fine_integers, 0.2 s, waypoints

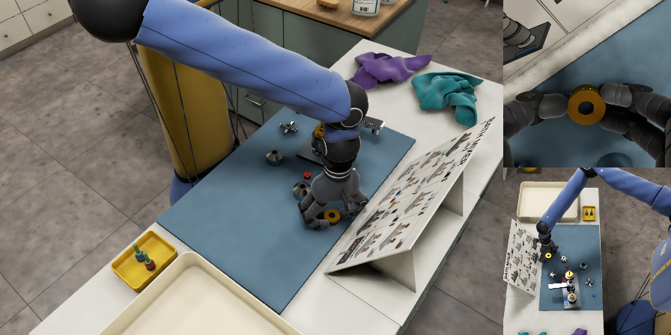R 817 -179 14, 0 0 -100, -46 -89 0, 30, tips 0 -30 159, 15 22 161, -15 23 160. Camera 1189 -670 885, -54 39 -74, 64 76 -7
81706,-17900,1414,-30529,7364,19,2962,0,-2951,15858,1517,2223,16059,-1517,2300,16031

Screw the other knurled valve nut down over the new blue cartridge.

80598,-16274,3637,-30529,7365,18,1464,0,-2569,15690,1517,1849,15924,-1517,1952,15917
